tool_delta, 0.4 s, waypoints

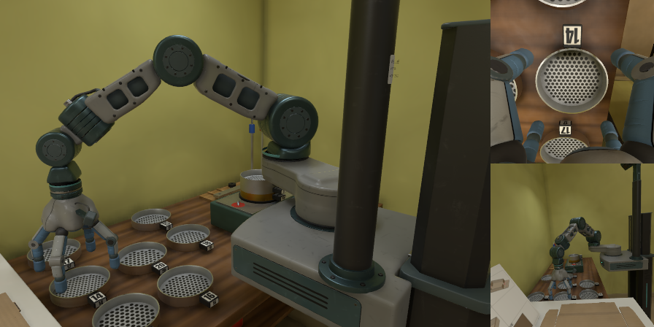R -367 407 671, 0 100 0, -100 0 -6, 139, tips 0 -79 157, 79 0 158, 0 79 158, -79 0 158. Base. Camera 478, 0 26 97, 100 0 0

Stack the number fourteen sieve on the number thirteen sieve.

R500499547500500500500t500499500i501500500r500500500 B500500500
